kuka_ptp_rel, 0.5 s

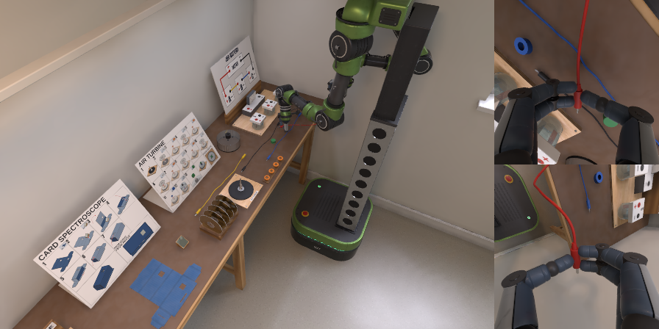R joints -14 -49 142 8 -103 25, 204 -198 1008, 47 -4 -88, 87 -17 46, 5, tips 0 -12 127, 12 10 130, -12 11 130. L joints -29 -2 89 -9 -110 -26, 391 47 868, 14 -22 -97, -58 77 -26, 5, tips 0 13 127, 12 -8 130, -12 -9 130. Torso joints 791. Base. Camera -161 1421 2138, 34 -59 -73, -87 -48 -2

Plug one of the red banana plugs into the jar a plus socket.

R: PTP_REL {A1 7.98, A2 1.06, A3 -4.71, A4 4.03, A5 17.65, A6 3.92}
R: GRIP(0.0)
L: PTP_REL {A1 10.09, A2 -8.28, A3 12.18, A4 9.00, A5 5.13, A6 -1.05}
L: GRIP(0.0)
